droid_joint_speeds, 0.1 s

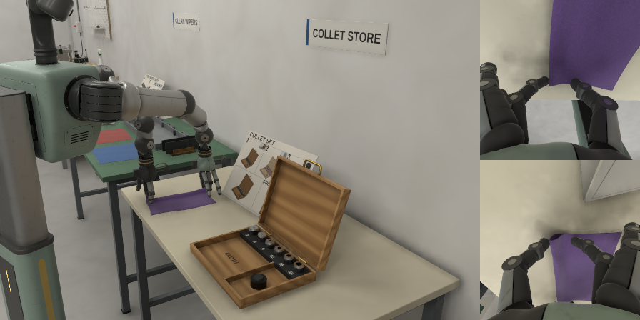R joints 81 -3 -122 38 -62 18 -107, 648 -70 29, 0 0 -100, -42 -91 0, 34, tips 0 -26 145, 23 97 134, 0 26 146, -23 97 134. L joints 89 11 -125 101 -56 -8 -116, 426 42 28, 0 0 -100, -42 -91 0, 34, tips 0 26 145, 23 -96 134, 0 -26 147, -23 -96 135. Torso joints 831. Base. Camera -616 -1300 788, 73 60 -34, 63 -77 -1

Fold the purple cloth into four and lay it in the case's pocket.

[0.05, -0.05, 0.00, -0.04, -0.05, 0.05, 0.00, 0.66, 0.000, 0.000, 0.000, 0.000, 0.000, 0.000, 0.000, -0.014, 0.000, 0.000, 0.000, 0.000, 0.06, 0.07, 0.02, 0.08, -0.03, 0.02, 0.00, 0.66, 0.000, 0.000, 0.000, 0.000, 0.000, 0.000, 0.000, 0.000, 0.000, 0.000, 0.000, 0.000, 0.000, 0.000, 0.000, 0.00]
